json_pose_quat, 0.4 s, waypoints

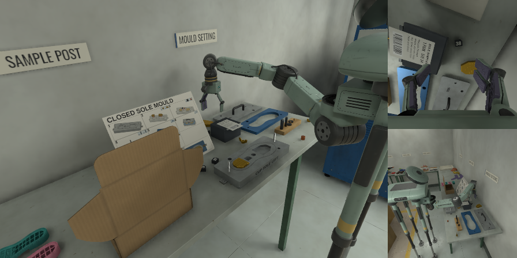R 792 64 137, -1 0 -100, 95 30 -1, 94. Base. Camera 29 760 531, 72 -53 -44, -62 -78 -9
{"arm": {"position": [0.792, 0.064, 0.137], "rotation": [0.007, -0.590, -0.808, 0.002], "gripper": 0.094}, "base": [0.000, 0.000, 0.000]}

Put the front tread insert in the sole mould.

{"arm": {"position": [0.872, 0.038, 0.090], "rotation": [0.000, -0.571, -0.821, 0.000]}}
